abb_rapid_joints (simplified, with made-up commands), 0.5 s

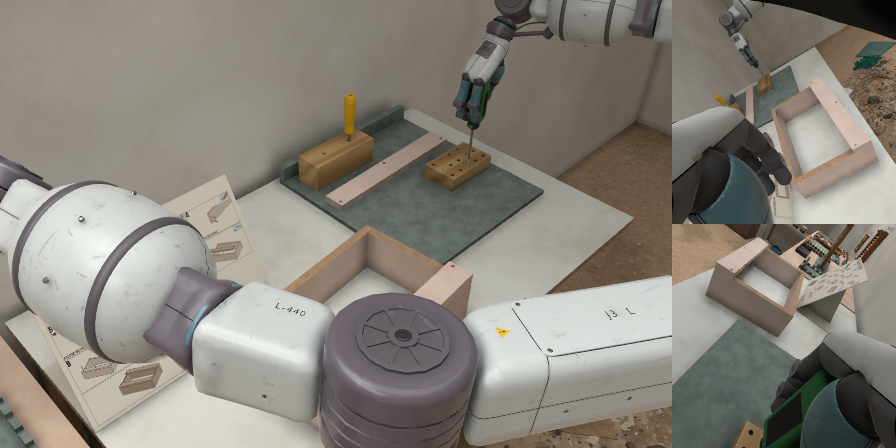R joints 71 65 -62 71 115 -75 -79, 681 -529 208, 2 0 -100, 25 97 0, 34, tips 8 30 151, 34 81 154, 10 88 155. L joints 110 53 -98 56 132 -92 -91, 750 474 407, 0 0 -100, 8 100 0, 51, tips 21 -22 153, 30 -93 155, 6 -93 155. Torso joints 547. Base. Camera 189 902 1078, 40 -66 -63, -85 -52 0
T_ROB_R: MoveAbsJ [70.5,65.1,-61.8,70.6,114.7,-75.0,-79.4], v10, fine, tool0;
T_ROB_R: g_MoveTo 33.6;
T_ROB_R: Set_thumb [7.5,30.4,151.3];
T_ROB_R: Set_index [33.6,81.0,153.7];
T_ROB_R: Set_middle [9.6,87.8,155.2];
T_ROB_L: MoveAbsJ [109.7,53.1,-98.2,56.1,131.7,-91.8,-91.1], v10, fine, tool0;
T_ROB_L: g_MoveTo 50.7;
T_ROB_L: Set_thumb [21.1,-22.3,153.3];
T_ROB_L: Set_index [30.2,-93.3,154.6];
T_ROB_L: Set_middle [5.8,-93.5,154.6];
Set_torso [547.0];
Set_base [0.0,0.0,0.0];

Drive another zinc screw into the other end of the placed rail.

T_ROB_R: MoveAbsJ [73.8,68.2,-62.7,79.4,115.4,-75.7,-73.0], v150, fine, tool0;
T_ROB_R: g_MoveTo 18.1;
T_ROB_R: Set_thumb [17.3,70.0,138.8];
T_ROB_R: Set_index [31.3,64.9,148.2];
T_ROB_R: Set_middle [7.7,64.8,146.4];
T_ROB_L: MoveAbsJ [109.6,53.2,-98.2,56.2,131.7,-91.8,-91.1], v10, fine, tool0;
T_ROB_L: g_MoveTo 51.0;
T_ROB_L: Set_thumb [21.2,-22.3,153.3];
T_ROB_L: Set_index [30.4,-93.3,154.8];
T_ROB_L: Set_middle [5.3,-93.2,154.6];
Set_base [-0.1,0.0,0.0];
